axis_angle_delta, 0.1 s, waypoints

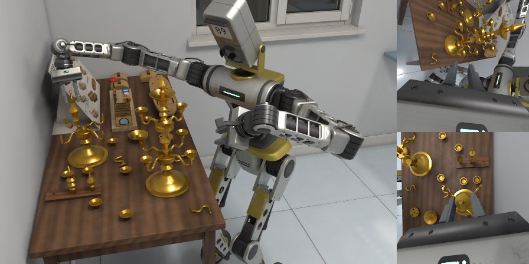R 475 -501 1067, 19 44 -88, 91 -42 -1, 33. L 409 185 1136, -12 -79 -61, -66 -39 64, 24. Base. Camera 1221 833 1743, -64 -58 -50, -67 75 -1

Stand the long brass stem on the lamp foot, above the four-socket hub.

right position: -2.7 -2.9 -0.3; rotation: 0.05 -0.08 1.00 7.2; gripper: 2.3
left position: 0.0 0.0 0.0; rotation: 0.85 0.41 -0.33 0.1
base: 0.0 0.0 0.0
